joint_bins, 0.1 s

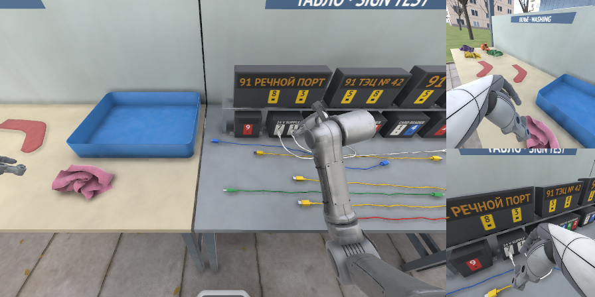R joints 22 16 -3 124 8 -92 69, 652 -269 1003, 41 48 -78, 77 -64 0, 15, tips 16 29 122, 18 73 124, 7 47 80, -11 44 71. L joints -41 73 27 137 29 -59 119, 451 559 1042, 58 -27 -77, -42 -91 0, 15, tips 16 -29 122, 18 -73 124, 7 -47 80, -11 -43 72. Torso joints 735. Base. Head 0 46. Camera 134 2 1435, 69 0 -72, 0 -100 0

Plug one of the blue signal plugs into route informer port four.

131 129 128 130 139 126 123 37 128 128 128 128 128 128 128 128 128 128 128 128 128 128 128 128 128 128 128 36 128 128 128 128 128 128 128 128 128 128 128 128 128 128 128 128 128 128
